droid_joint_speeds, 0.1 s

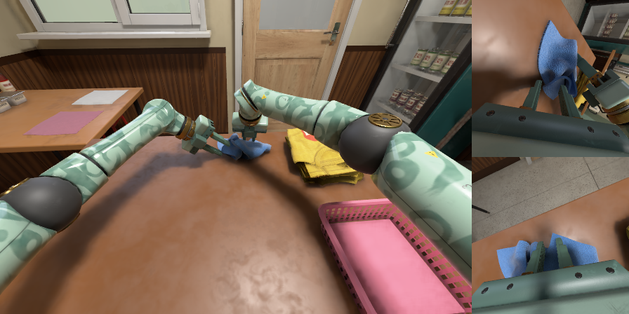R joints 112 6 -97 43 -129 82 -150, 804 -112 26, 44 -9 -89, -19 -98 0, 23. L joints 96 11 -64 48 125 -76 53, 736 -10 37, 11 -76 -64, 7 -64 76, 35. Torso joints 114. Base. Head -6 40. Camera 265 -8 390, 76 -8 -64, -10 -99 0

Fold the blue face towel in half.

[0.04, 0.07, -0.01, 0.09, 0.00, 0.03, 0.01, 0.79, 0.01, -0.03, 0.00, -0.04, 0.00, 0.00, -0.01, 0.69, 0.000, 0.000, 0.000, 0.00, 0.00, 0.00]
